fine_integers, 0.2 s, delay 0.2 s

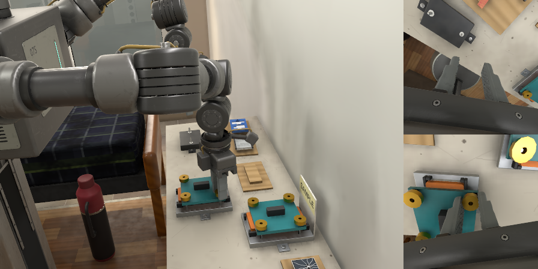R 515 -129 55, 0 0 -100, 35 -94 0, 23. L 441 179 152, 1 0 -100, 42 -91 0, 36. Camera 491 -902 592, -1 90 -44, 100 -3 -8
51546,-12855,5523,30922,5513,2,2300,44102,17928,15241,30654,6722,70,3601

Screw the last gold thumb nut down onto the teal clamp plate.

51564,-12856,5609,30996,5085,-2,3844,44085,17949,15223,30655,6722,67,3601
